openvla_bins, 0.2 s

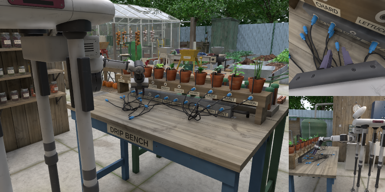R -27 -16 1501, 3 70 71, 100 0 -5, 31. Base. Camera 438, -1 -97 -26

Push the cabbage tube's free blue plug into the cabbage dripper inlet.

128 129 128 128 128 128 72 128 128 128
